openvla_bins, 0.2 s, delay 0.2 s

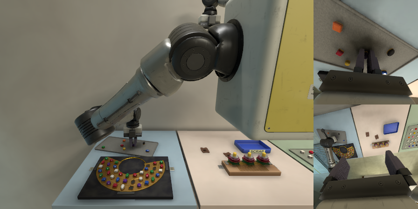R 254 -328 814, -1 97 25, 100 0 2, 94. L -128 214 898, 0 97 25, 100 -1 5, 12. Camera 456, 1 -97 -25

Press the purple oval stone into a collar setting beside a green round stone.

128 128 128 128 128 128 255 128 121 126 128 128 128 0
